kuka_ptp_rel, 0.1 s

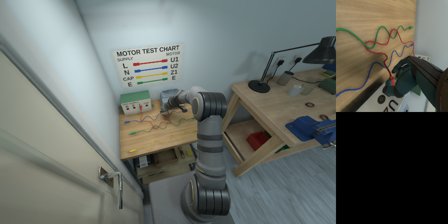R joints 17 41 11 91 44 31 -156, 607 -5 57, 62 -21 -76, -5 95 -31, 12, tips 14 22 90, 14 57 91, 6 37 63. Torso joints 572. Base. Head -14 48. Camera 17 139 693, 65 -17 -74, -25 -97 0

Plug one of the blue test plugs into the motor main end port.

PTP_REL {A1 0.19, A2 -0.79, A3 0.21, A4 0.97, A5 0.16, A6 -0.17, A7 -0.14}
